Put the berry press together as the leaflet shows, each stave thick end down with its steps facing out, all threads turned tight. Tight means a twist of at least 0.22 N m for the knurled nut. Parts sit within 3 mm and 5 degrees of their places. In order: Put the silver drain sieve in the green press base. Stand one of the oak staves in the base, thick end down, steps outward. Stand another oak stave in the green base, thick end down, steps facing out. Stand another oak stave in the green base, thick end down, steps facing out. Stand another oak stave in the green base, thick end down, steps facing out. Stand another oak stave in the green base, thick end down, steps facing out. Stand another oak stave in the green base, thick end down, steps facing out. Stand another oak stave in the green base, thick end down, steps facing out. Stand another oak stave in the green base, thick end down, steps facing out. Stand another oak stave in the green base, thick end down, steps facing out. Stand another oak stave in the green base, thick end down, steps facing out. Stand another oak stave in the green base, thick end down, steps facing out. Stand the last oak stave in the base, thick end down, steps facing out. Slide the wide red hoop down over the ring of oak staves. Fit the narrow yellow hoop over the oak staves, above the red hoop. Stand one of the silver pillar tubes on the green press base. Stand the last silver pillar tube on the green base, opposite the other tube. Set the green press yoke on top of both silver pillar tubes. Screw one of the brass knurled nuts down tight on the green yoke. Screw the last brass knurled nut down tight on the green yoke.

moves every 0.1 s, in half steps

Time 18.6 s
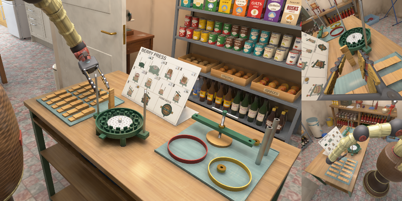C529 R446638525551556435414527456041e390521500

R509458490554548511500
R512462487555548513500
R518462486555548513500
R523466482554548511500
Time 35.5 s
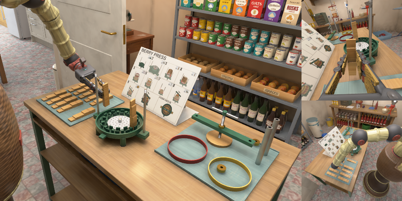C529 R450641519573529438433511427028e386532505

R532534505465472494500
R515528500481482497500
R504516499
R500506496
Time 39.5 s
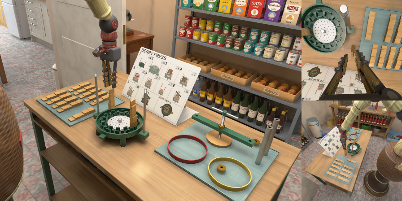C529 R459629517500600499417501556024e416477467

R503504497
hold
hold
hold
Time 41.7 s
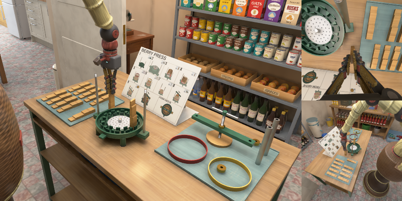C529 R459638517500600500418500557008e419483469

hold
hold
R499494498
R499482498
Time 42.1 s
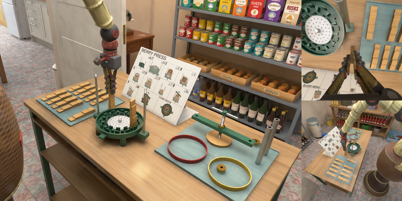C529 R459637518500600500418500557007e419483469

R500466496502506499500
R509444490502530499500
R519428484502556499500
R531424475500582500500
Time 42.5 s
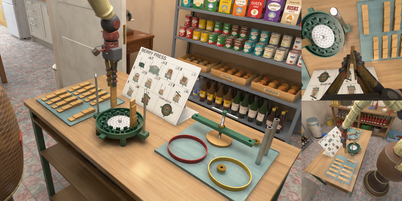C529 R462625515501600501438500579007e417475464

R538430466500598500500
R545440461499604498500
R548450458499608498500
R547460451499608498500
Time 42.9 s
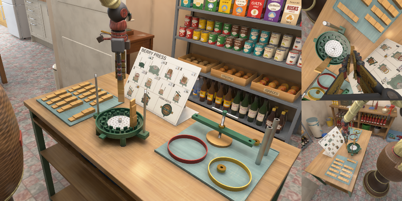C529 R472613507502600500514500599007e418468456

R546468448499608496500
R543478440499608496500
R543486436499606496500
R544500431499606498500
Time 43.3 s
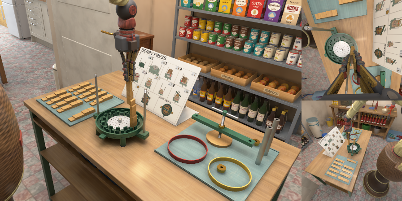C529 R482610494502600497582500558007e421466449

R542512432497604499500
R535524437497588499500
R529530448497568499500
R515528466499540498500
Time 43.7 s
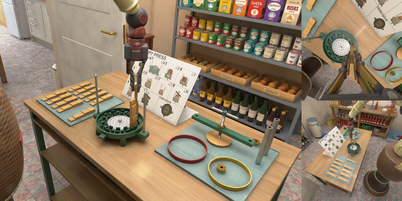C529 R490616482499600494600501501007e428470445

R503522486499516498500
R498512494
R499506496
hold
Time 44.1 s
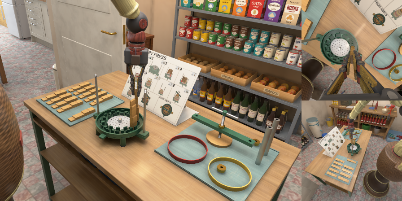C529 R490619481500600494600500497007e430472445

hold
hold
hold
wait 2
R497496499
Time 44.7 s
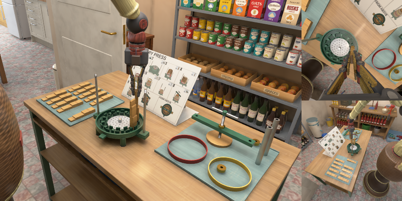C529 R490619481500600494600500498007e430472445

hold
R497496499
hold
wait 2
R499498496
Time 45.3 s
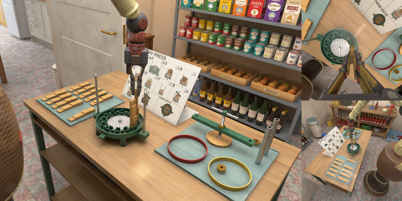C529 R490619482500600494600500498007e430472445

R497502493
R496506491
R497506493
R499504496
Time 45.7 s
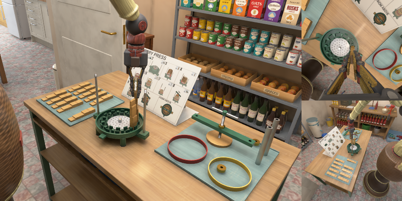C529 R490621481500600494600500498007e431473445

R499504498
R499504496
R499496496
hold
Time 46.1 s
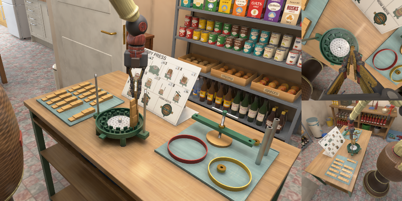C529 R490622481500600494600500498007e431473445

hold
hold
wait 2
R498496501
R497496503
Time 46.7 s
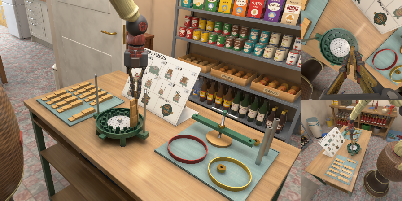C529 R490622481500600494600500498007e431473445

R499496503
R500498500
R499502498
R499506496
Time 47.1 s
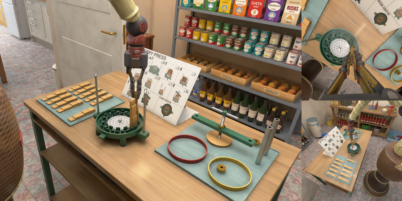C529 R490623481500600494600500498007e431474446

hold
hold
hold
R499498496504500500500
R499500492
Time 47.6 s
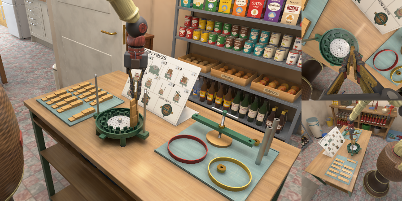C529 R490623481500600494600500498007e431474446

R500504489506500500500
R499506487508500499500
R497504488
R499500492504500499512
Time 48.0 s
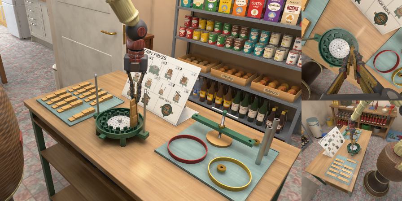C529 R490625479500600499600500498007e432474444

R498498494
R499498496
hold
hold
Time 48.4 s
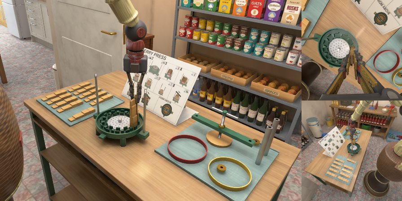C529 R490625479501600500600499498013e432474443

hold
R499494496
R499482496
R498470501501500502525
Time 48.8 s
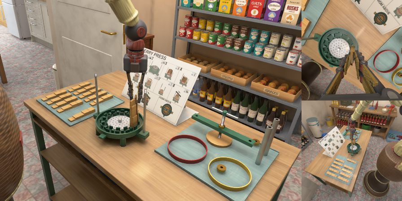C529 R490624479501600500600499498019e432473443

R498458512500496500500
R496452527500486500500
R488456558498464501500
R477468589496442500500
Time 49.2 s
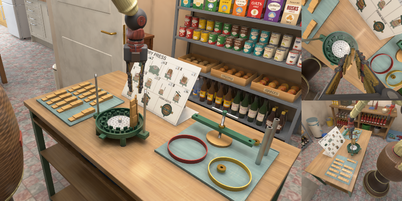C529 R489615486500600500599500511028e428469445

R462490601493424498500
R444510599493414498500
R431528587496408495500
R426540574498404494500
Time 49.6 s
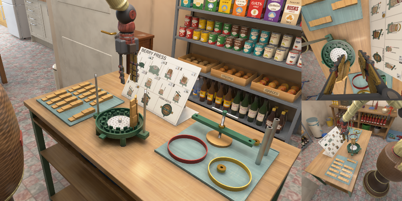C529 R478617508504600495573500568044e421473458

R422550563498402494500
R420556559498402494500
R419562557500402494500
R419566557502404493500
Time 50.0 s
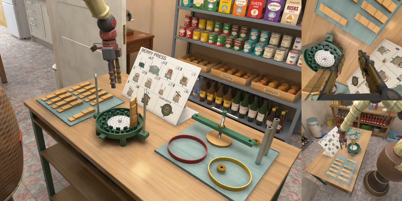C529 R461630522511599499507501600044e413479470

R419568557502406495500
R419568557504408494500
R423568556505418496500
R432562550505432496500
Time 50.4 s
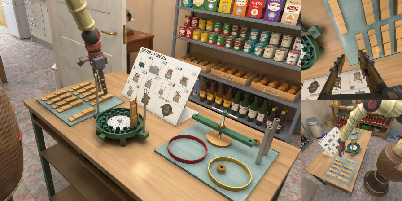C529 R443646536513599508442501582044e406488480

R454546537506458498500
R474528521504482500500
R490510506503494501500
hold
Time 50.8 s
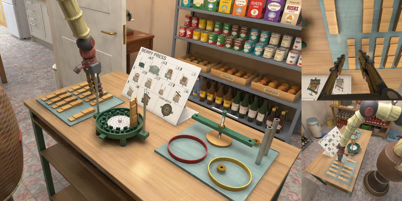C529 R436654542512599512426500568044e404494485

hold
R499496498
R499500498
R500508500
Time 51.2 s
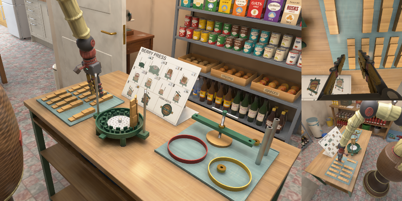C529 R436654542511599512426500568044e404494485

R503520501
R505530502
R505534502
R505528502
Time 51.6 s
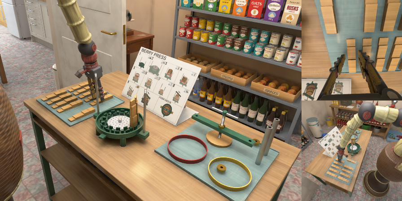C529 R437661543511599512427500568044e405500487

R503518501502500499474
R499508498
hold
hold
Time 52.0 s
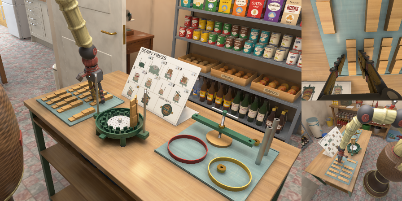C529 R438664543511599513427500568041e406503488

hold
hold
hold
hold
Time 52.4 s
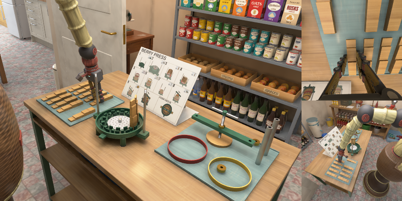C529 R438664543511598513427500568028e406503488

R499494498
R499482498
R499466496496496500500
R501452491481486497500
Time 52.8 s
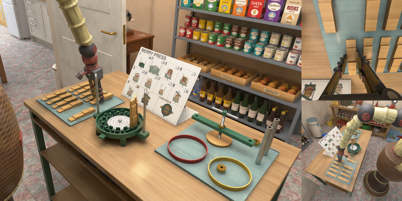C529 R438661543511599512426500567028e405500487

R504446488466474496500
R509448484452464493500
R513458478443458492500
R518466474439456492500
